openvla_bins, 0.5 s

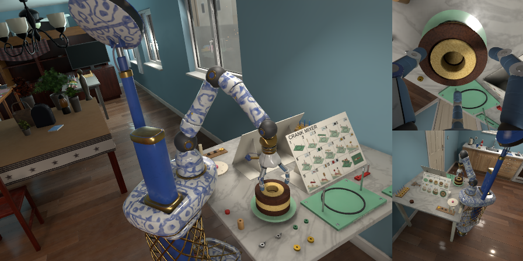R 329 219 1132, 17 89 41, 73 -40 56, 112, tips 0 -64 147, 56 32 147, -56 32 146. Base. Camera 876, -16 -90 -41

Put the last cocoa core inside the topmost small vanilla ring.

96 78 174 128 128 129 202 128 128 128 128 128 128 128 128 128 128 128 128
